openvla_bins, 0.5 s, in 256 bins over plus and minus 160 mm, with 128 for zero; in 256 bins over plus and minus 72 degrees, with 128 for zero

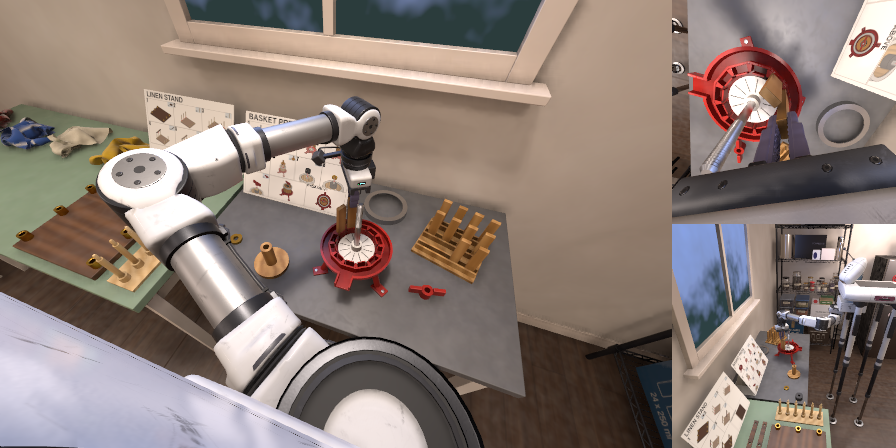R 44 -62 658, 0 64 77, -19 -76 62, 11. Base. Camera 693, 0 -64 -77

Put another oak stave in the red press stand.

128 137 139 128 128 128 60 128 128 128
